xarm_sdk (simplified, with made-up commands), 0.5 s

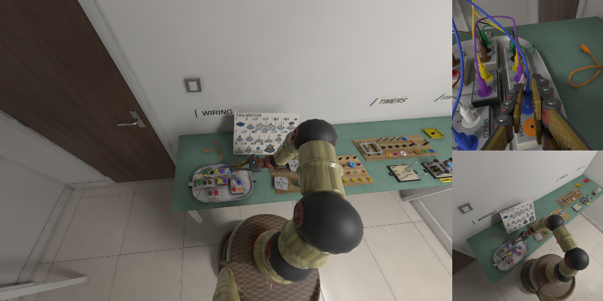R 488 133 76, 10 88 -46, 99 -11 1, 11. Base. Camera 47 189 934, 56 -2 -83, -3 -100 0
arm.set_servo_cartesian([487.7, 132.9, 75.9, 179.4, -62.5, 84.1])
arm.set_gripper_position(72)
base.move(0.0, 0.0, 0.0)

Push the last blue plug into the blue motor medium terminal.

arm.set_servo_cartesian([487.6, 132.8, 74.3, 179.4, -61.9, 84.0])
arm.set_gripper_position(34)
base.move(0.0, 0.1, 0.0)
